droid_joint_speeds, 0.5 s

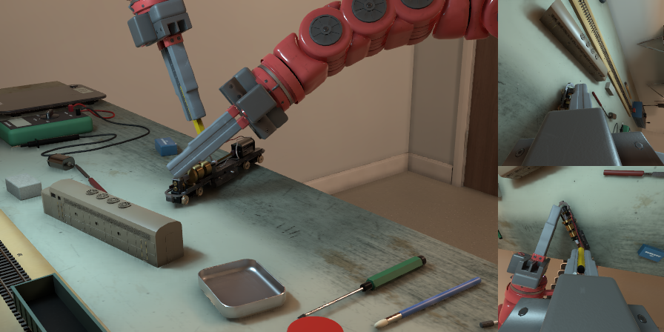R joints 7 34 9 -13 9 -21 -23, 592 -250 946, -15 29 -95, -12 -95 -27, 10. L joints -28 9 -10 15 -49 -12 111, 654 -185 899, 79 -22 -57, 43 -45 78, 0. Torso joints 831. Camera 991 447 1140, -54 -78 -32, -82 58 -3

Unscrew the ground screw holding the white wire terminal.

[0.00, 0.00, 0.00, -0.01, -0.01, 0.01, -0.03, 0.99, 0.00, 0.00, 0.00, 0.00, 0.00, 0.00, 0.00, 1.00, 0.000]
